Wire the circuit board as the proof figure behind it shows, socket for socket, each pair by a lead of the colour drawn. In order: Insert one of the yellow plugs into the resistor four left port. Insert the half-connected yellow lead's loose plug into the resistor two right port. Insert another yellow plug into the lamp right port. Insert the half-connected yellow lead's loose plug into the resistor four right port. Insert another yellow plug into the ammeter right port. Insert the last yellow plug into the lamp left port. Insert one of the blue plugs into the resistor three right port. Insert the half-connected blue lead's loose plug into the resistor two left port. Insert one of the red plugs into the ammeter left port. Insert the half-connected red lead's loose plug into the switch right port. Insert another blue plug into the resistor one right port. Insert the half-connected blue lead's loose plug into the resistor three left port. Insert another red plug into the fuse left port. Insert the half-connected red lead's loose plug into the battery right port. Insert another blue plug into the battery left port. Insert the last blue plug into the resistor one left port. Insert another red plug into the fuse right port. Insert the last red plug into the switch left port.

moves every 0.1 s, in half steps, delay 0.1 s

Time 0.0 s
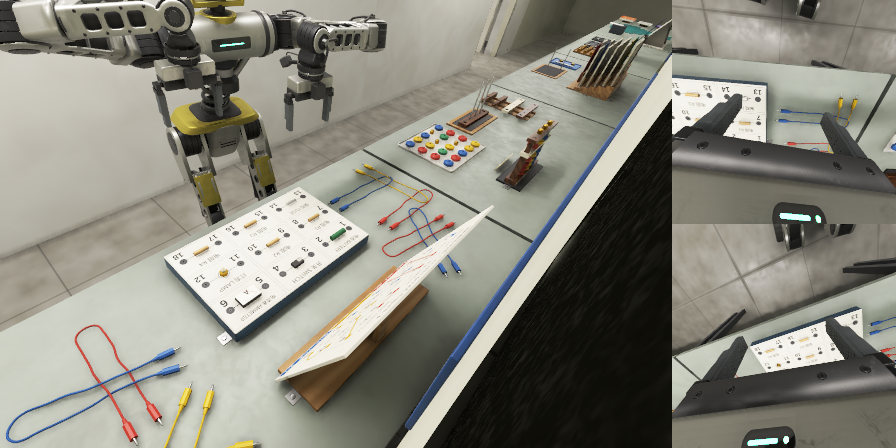C542 R428603442500600500577500563110e357559432 L492616476500600500577500563110e533571535

hold
B500500498
B501500492
B503500484
B505500476
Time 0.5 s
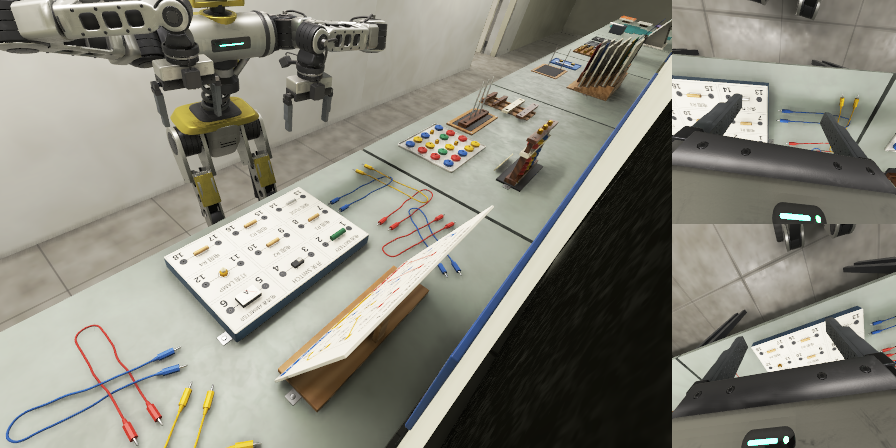C542 R427603442500600500578500562110e357559432 L491616475500600500578500562110e533571534

B507500469
R498500500 B508500461
L498500498 B509499454
B510499447
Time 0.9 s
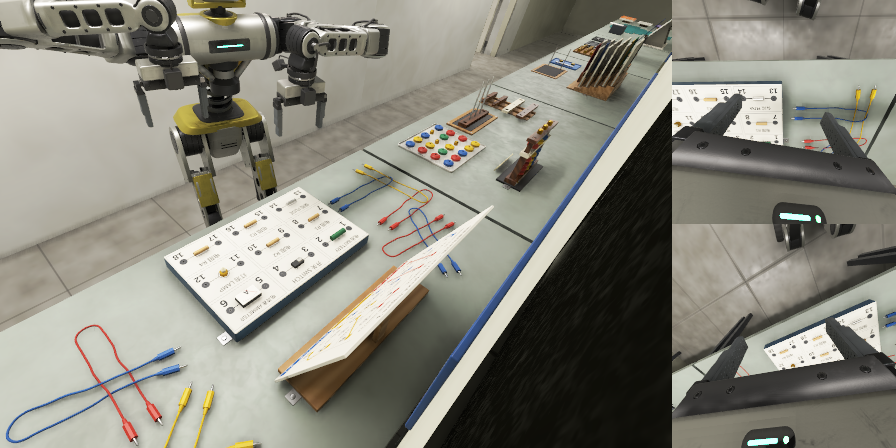C542 R418603439500600500584500554110e348559436 L486616465500600500584500554110e533571521

B511499441
B512500436
B514500431
B515499427
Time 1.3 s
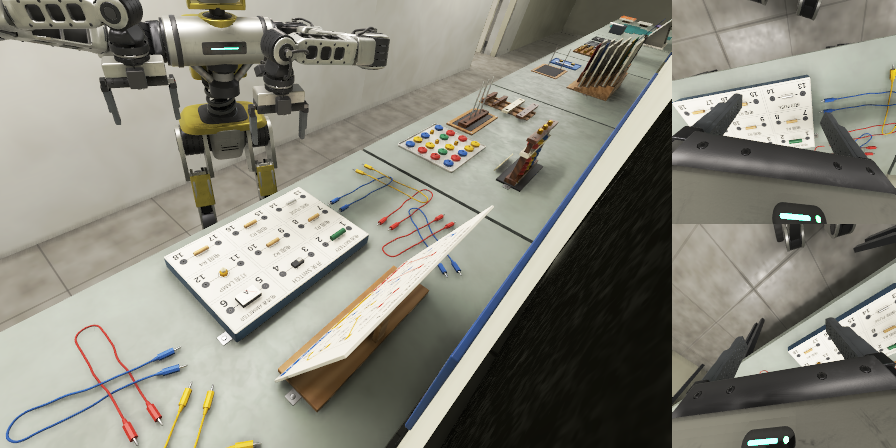C542 R402603437500600500593500538110e334559445 L474616450500600500592500538110e530571497

B515499423
R498500500 B515499420
B516499417
B516498416
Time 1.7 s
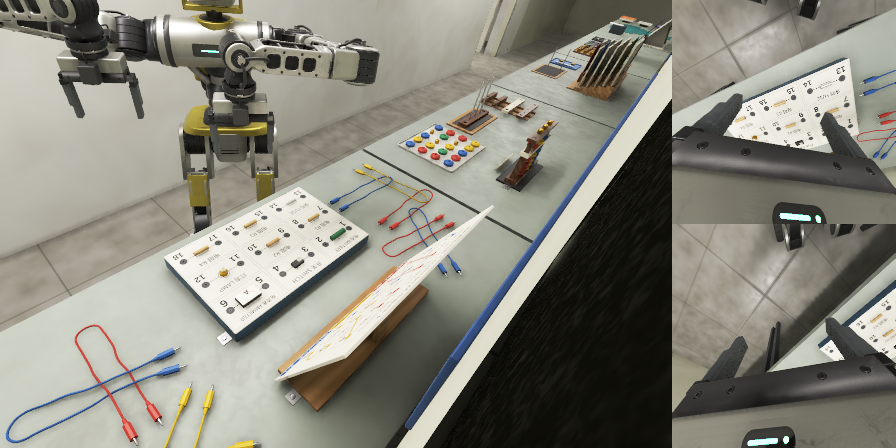C542 R382603437500600500599500515110e317559461 L454616433500600500599500516110e521571467

B517498416
B517499416
B516499416
R500500500 L500500500 B515499418
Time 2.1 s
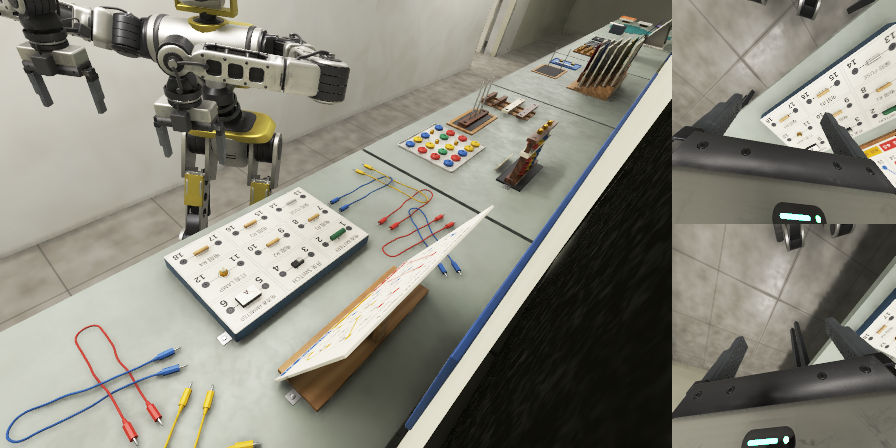C542 R360603443500600500600500490110e304559482 L429616421500600500600500490110e502571438

B515499421
B515499424
B514499428
B513499432
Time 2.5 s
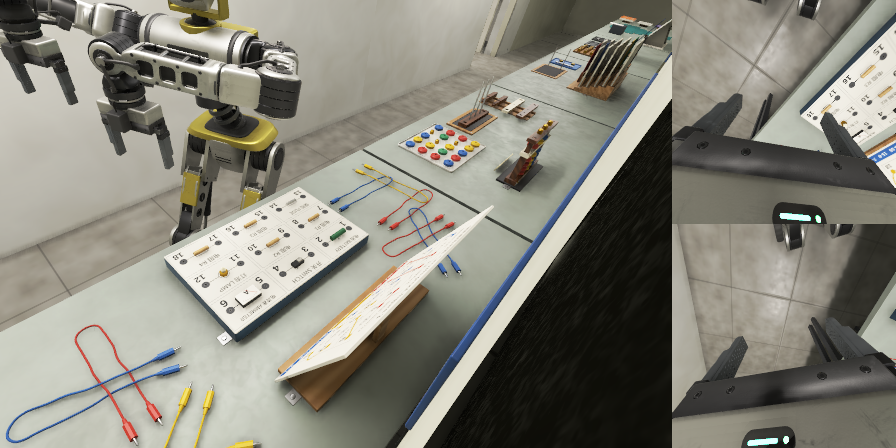C542 R342603454500600500594500467110e296559506 L404616416500600500595500467110e478571415

B512499437
B511499443
B510500449
B509500456
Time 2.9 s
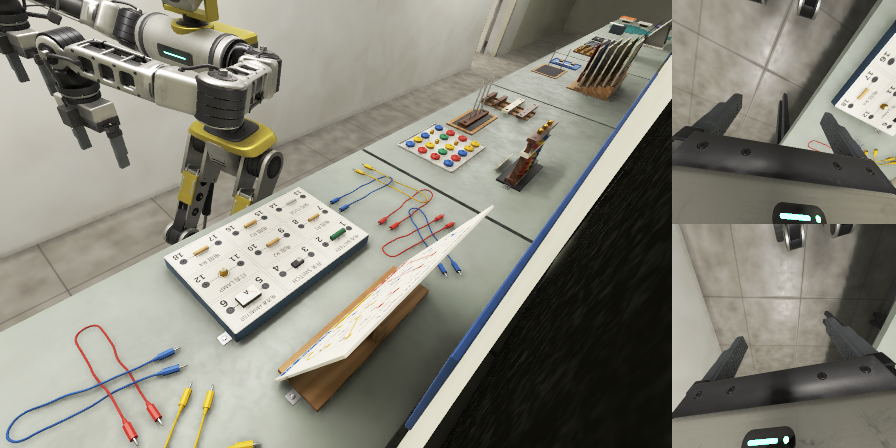C542 R330603465500600500587500451110e294559525 L384616417500600500587500451110e456571401

R502500498 L502500500 B508500463
B506500471
B504500478
B502500486
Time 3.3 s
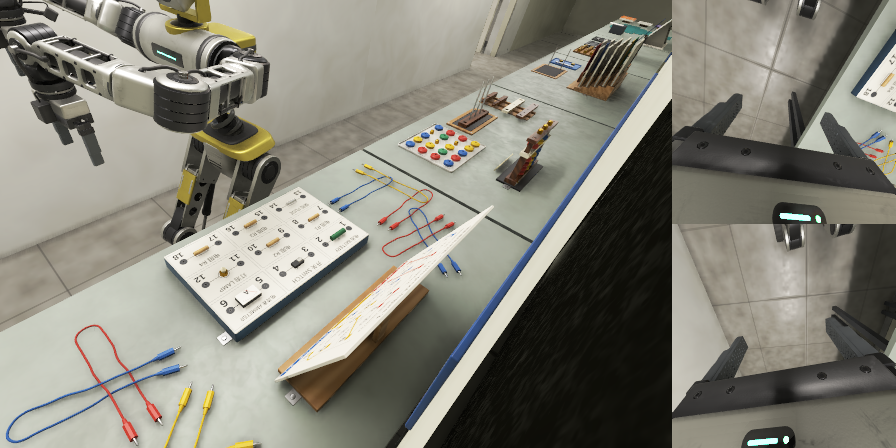C542 R324603471500600500581500442110e295559536 L373616418500600500581500442110e441571395

L502500498
R500500498 L502500498 B501500502
B503500509
B505500517
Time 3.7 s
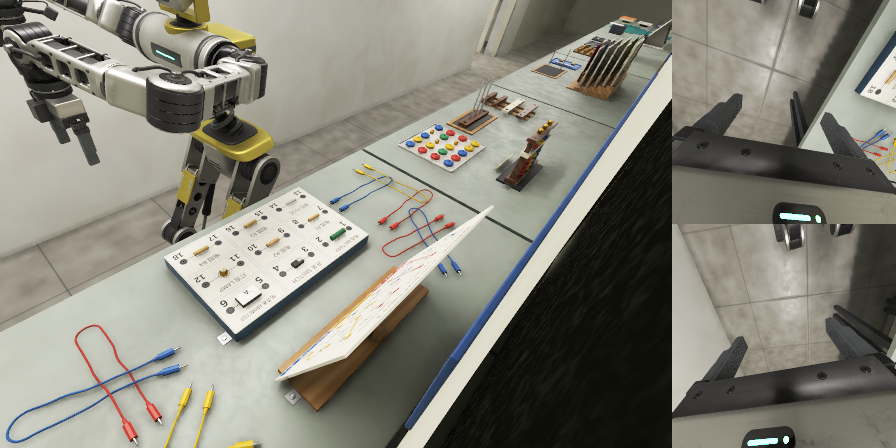C542 R323603472500600500581500441110e295559538 L372616418500600500581500441110e439571394

B507500524
B509500531
B510500538
B512500544
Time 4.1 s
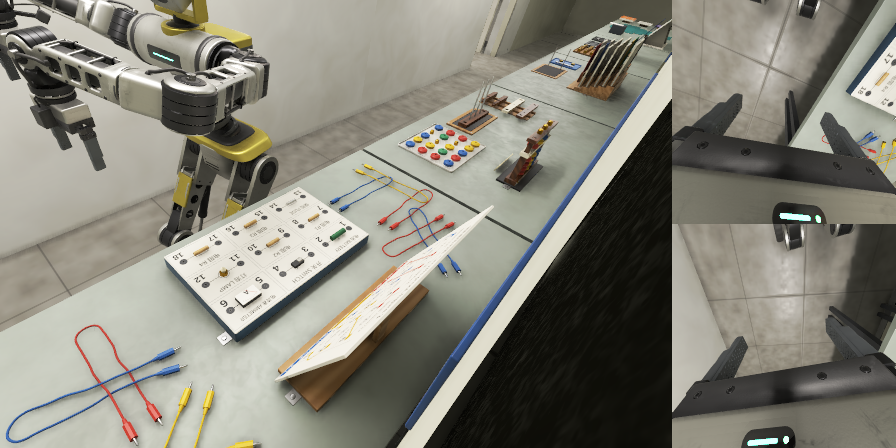C542 R324603462500600500585500447110e292559527 L377616412500600500585500448110e445571393

R502500498 L502500500 B514501550
B516501556
L502500498 B517501562
B518501567
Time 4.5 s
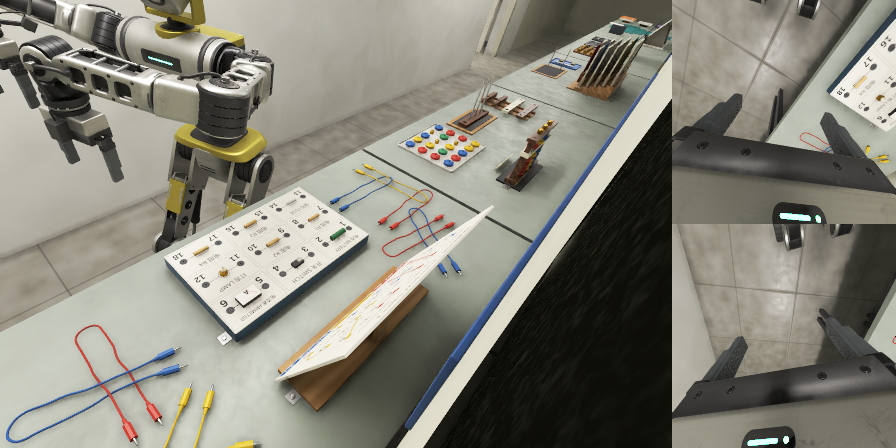C542 R330603443500600500592500461110e287559504 L389616402500600500592500461110e458571393

B519501571
B520502575
B521502578
B522502580
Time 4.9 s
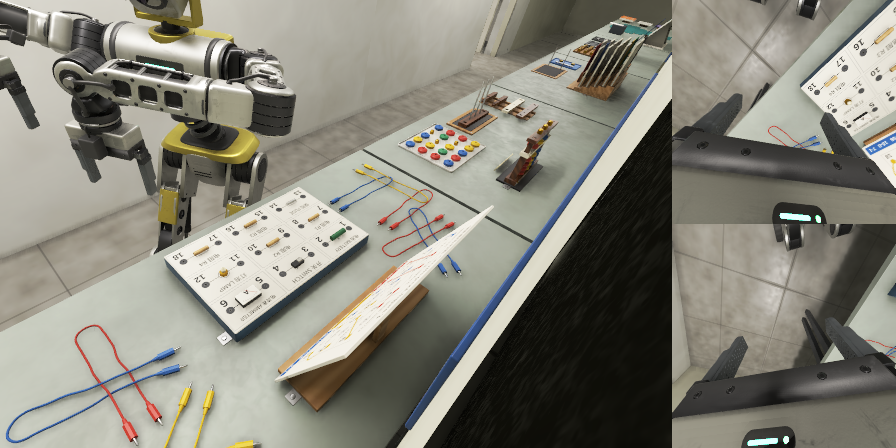C542 R342603418500600500598500482110e287559469 L409616391500600500598500482110e478571398

B523501582
B523501584
B523502586
B523502586
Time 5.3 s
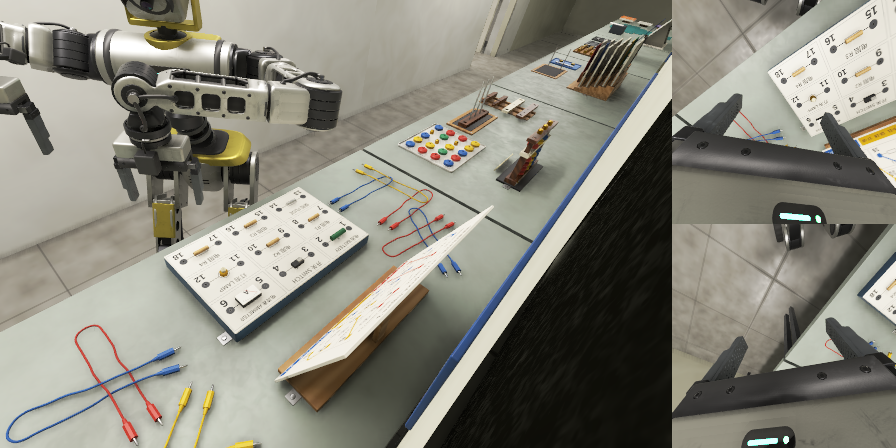C542 R361603394500600500600500507110e295559430 L433616384500600500600500507110e498571407

L502500500 B524502585
B523502583
B522502582
B522502580
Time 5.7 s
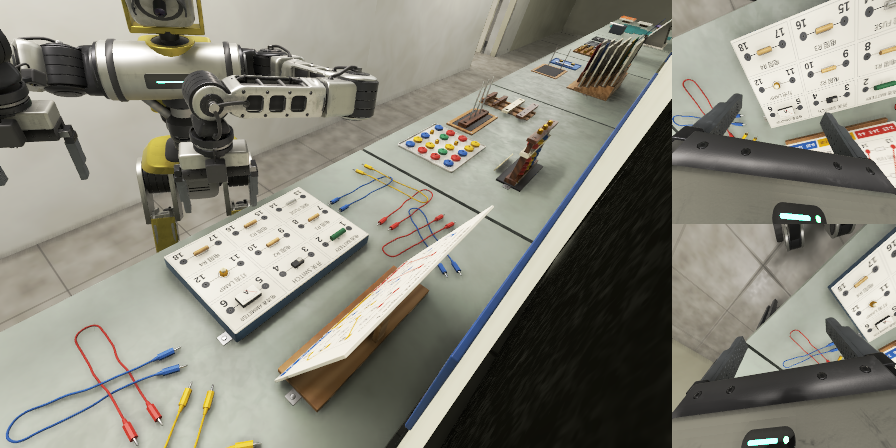C542 R387603374500600500595500532110e314559393 L459616383500600500595500532110e516571422

B521501577
B520501573
B519501569
B518501565
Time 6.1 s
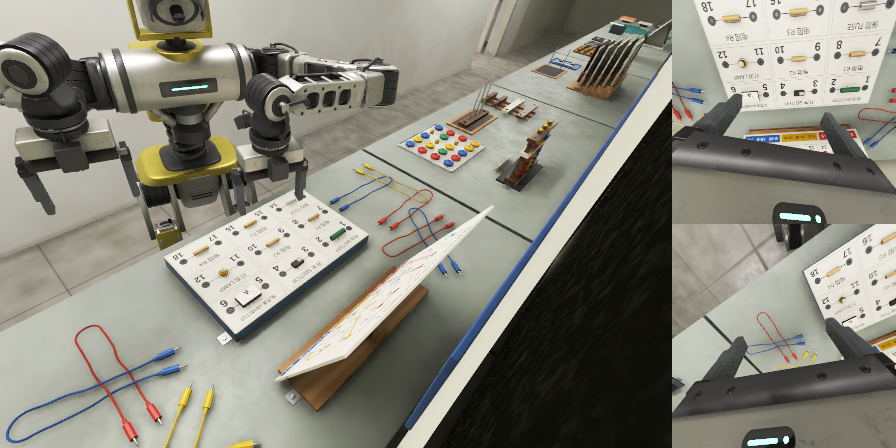C542 R413603363500600500585500552110e339559365 L482616388500600500585500552110e529571439

B516501560
L498500500 B515501554
B513501548
B511500542
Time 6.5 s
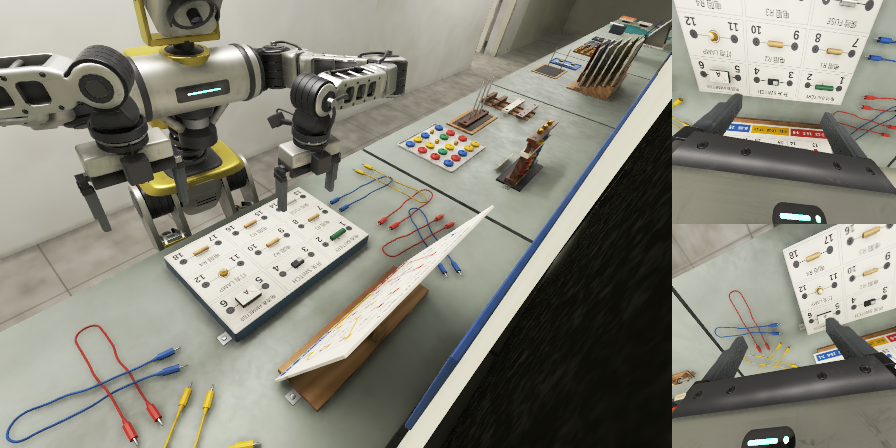C542 R435603359500600500575500566110e363559347 L498616395500600500575500566110e536571454

B509500535
B508500528
R498500500 B506500521
L500500498 B504500514
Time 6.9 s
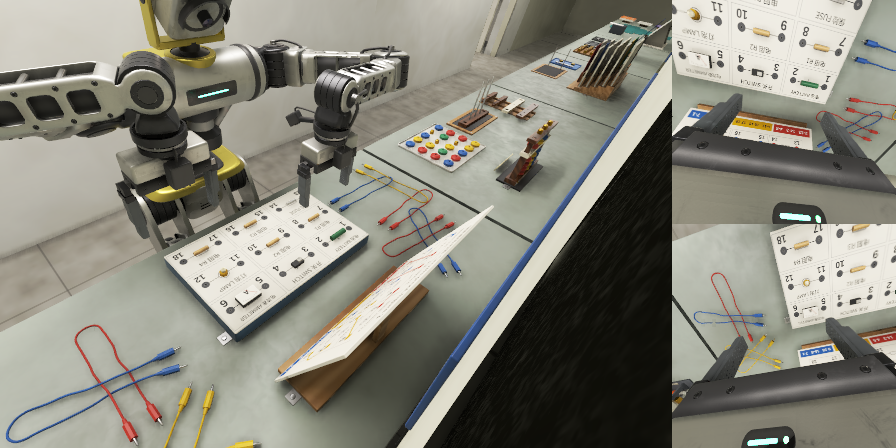C542 R448603358500600500568500573110e378559339 L506616401500600500568500573110e538571464

B502500507
hold
hold
R492502494500512502500 L515506517508500492500
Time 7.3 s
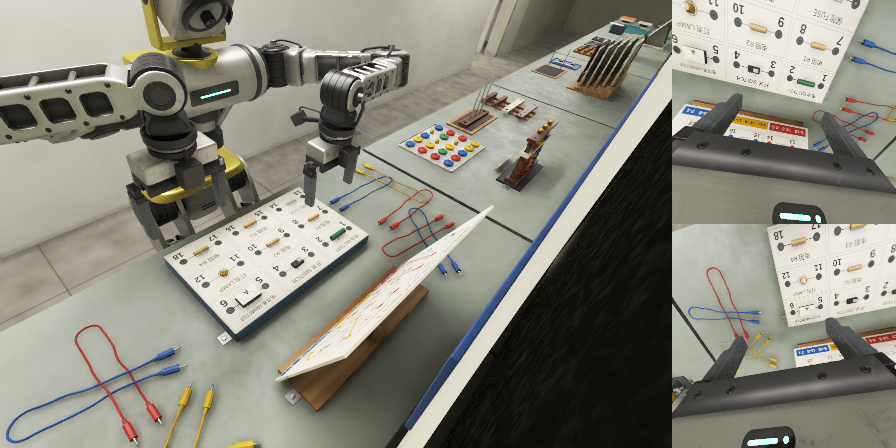C542 R450603358500600500567500575110e382559337 L508616401500600500567500575110e539571466

R483504485500524504500 L537512537517498483500
R473506473500540506500 L556522564527498477500e503478524
R469510467500550506496 L569530589533498477500e503466538
R467512465500556504500 L570534601535496483500e504464550
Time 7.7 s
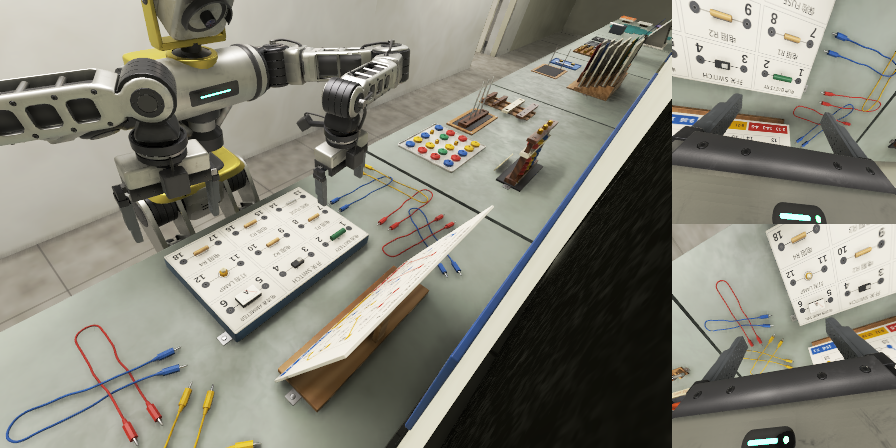C542 R445604354497600500581502558110e379560337 L517620412512598515565481574110e539569468

R471512465500556502479 L566534605532496491491e508482558
R473512463500556500500 L560536604528496501500e510496564
R475512461500556500479 L554538604524496507487e507500570
R477510461498554498500 L548536604522496513500e505508572
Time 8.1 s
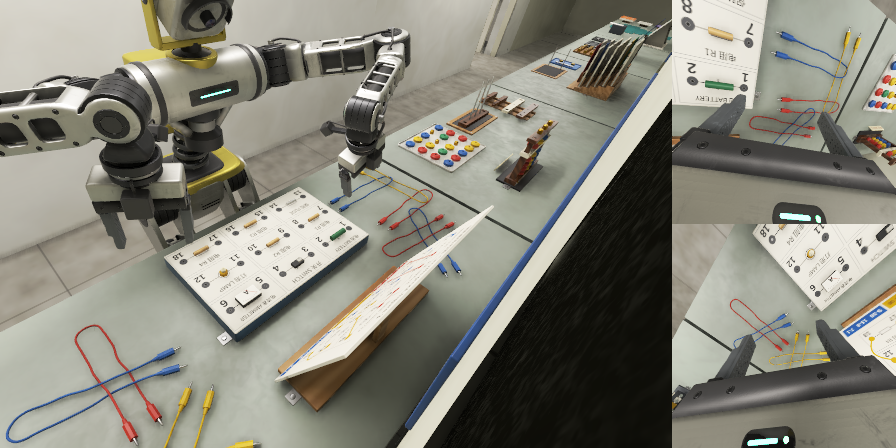C542 R439607347496600502598503520071e372564338 L531628434515592536562462569089e541565481

R479508465496550496480 L544536606519494517487
R485506471496542496500 L540538608515492523500
R491504478496532498494 L536540607513492529487
R495502486498518498500 L530540607511490534500
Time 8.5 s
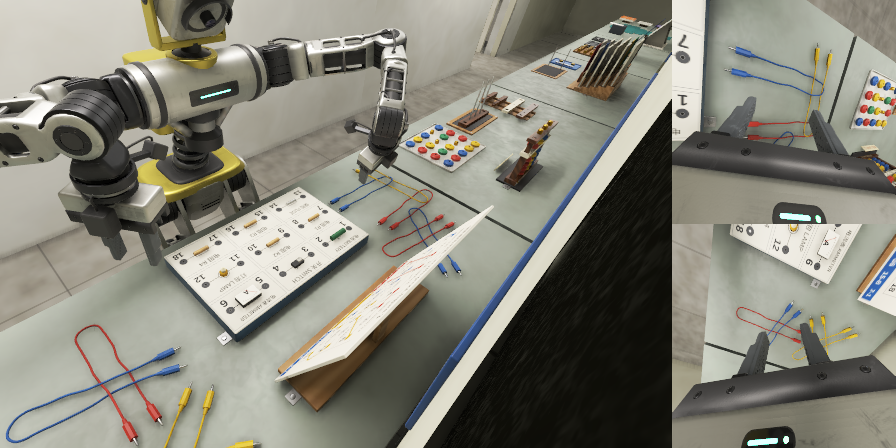C542 R435609339500600501599501483038e365569339 L541637460497587549565464567062e541571503

R496502494498508500500 L524540607507486538487
L518540607504480542500
R502500500500500500500 L512540605502476546489e480528559
L505540592498474546500e482524545
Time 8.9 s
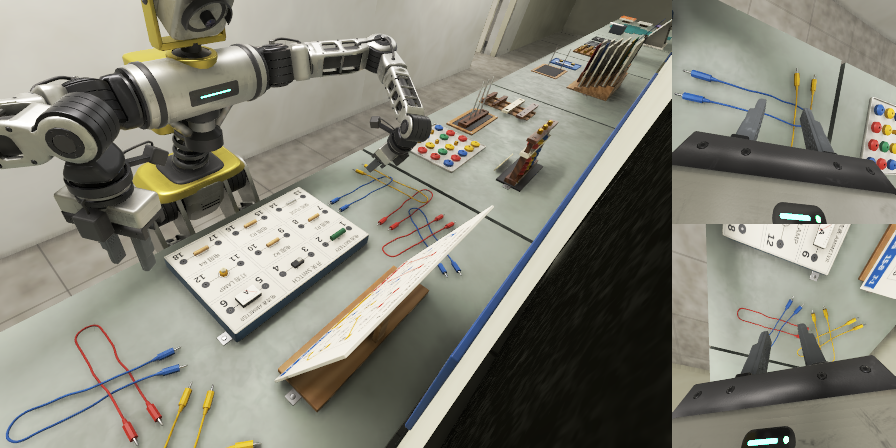C542 R435609338500600500598500480038e364569339 L544644480468581550564480574038e538577515

R500500500 L499540580496474542500e487522530
L494540562497478532500
L490538542499484522500
L491526520500492510500
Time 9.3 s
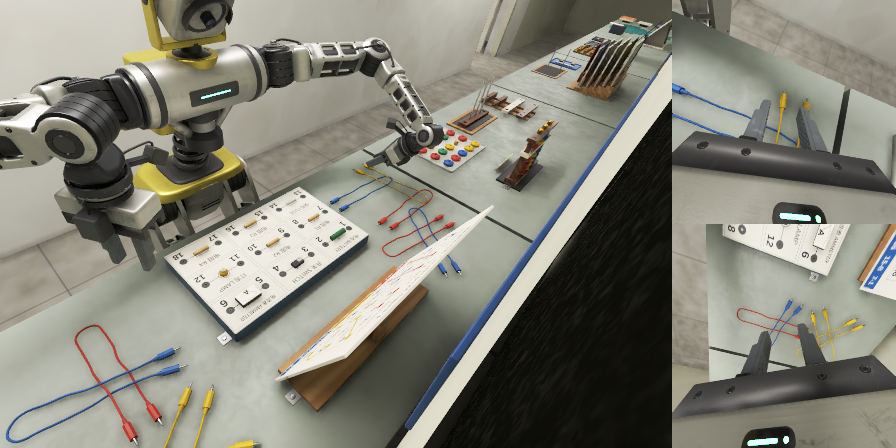C542 R435609338500600500598500480038e364569339 L544653495439569539553498585038e535582523

L496516506
L500506500500500500500
L500502500
hold
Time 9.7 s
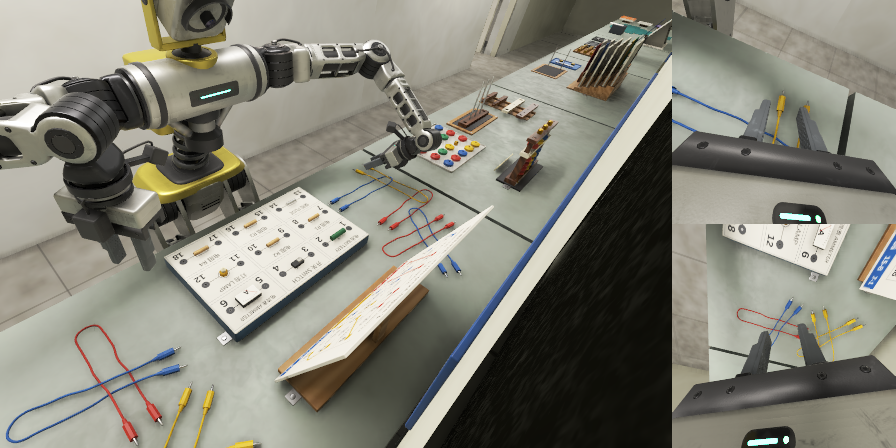C542 R435609338500600500598500480038e364569339 L543656497436567538551500586038e535584523

hold
L492514504500500500489
L482530509500500500483
L477544513
L478546511
